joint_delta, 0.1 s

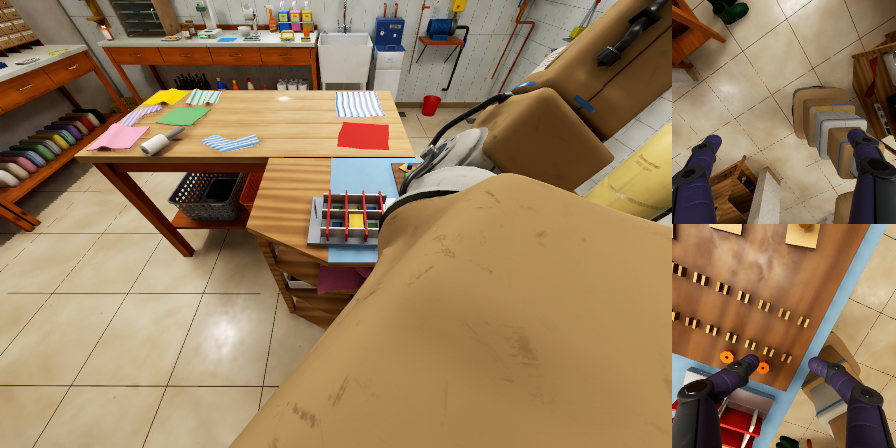R joints 30 144 -102 118 -24 20 -69, -50 -608 136, 1 0 -100, -76 64 0, 50, tips 0 -34 146, 0 33 147. L joints -18 147 36 110 -69 49 -122, 330 335 340, 0 0 -100, 0 -100 0, 126, tips 0 75 146, 0 -74 147. Torso joints 580. Base. Head -60 50. Camera 52 -68 565, 32 -55 -77, -87 -50 0

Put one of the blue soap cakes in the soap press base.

R542504418418502545542501i500501500 L500501500500500499500500
